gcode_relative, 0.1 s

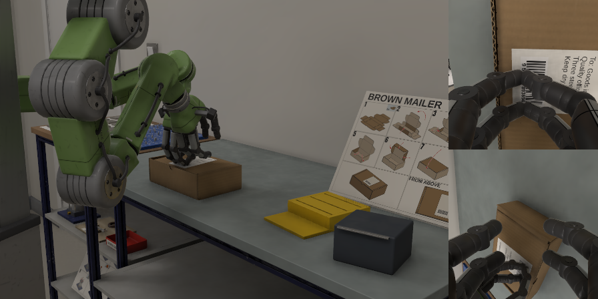R 423 -201 163, 66 -8 -74, -74 6 -67, 40, tips 18 -28 147, 18 28 146, -18 28 147, -18 -28 146. L 519 -68 83, 0 0 -100, 93 -37 0, 0, tips 18 3 145, 18 -6 146, -18 -4 145, -18 6 145. Base. Camera -728 -855 462, 86 45 -23, 46 -89 -1

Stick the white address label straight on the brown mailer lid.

T1 G91 G1 X0.1 Y-0.4 Z-0.1 A0.0 B0.0 C0.0 S39.9
T2 G91 G1 X6.5 Y13.2 Z16.0 A-2.3 B0.5 C0.1 S0.0
T2 M100 (thumb) -0.1 10.1 6.6
T2 M100 (index) 0.0 -12.7 10.1
T2 M100 (middle) 0.0 -12.9 10.0
T2 M100 (ring) 0.0 12.1 9.6
